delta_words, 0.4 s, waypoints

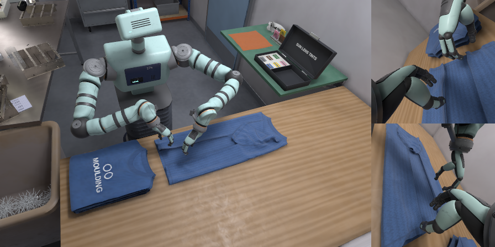R -71 905 676, 0 100 -1, 85 0 -52, 40, tips 13 13 104, 18 65 105, 3 66 105. L 45 898 628, 0 100 0, 61 0 79, 36, tips 13 -16 104, 18 -64 105, 4 -65 105. Base. Camera 985, 2 75 66, 100 -3 0

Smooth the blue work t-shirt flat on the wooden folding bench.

R left 37 down 20 away 19 ccw 28 open 1t500500500i499501500m500500500 L left 79 down 26 near 98 cw 16 open 4t500503500i500498500m500499500 B500500500
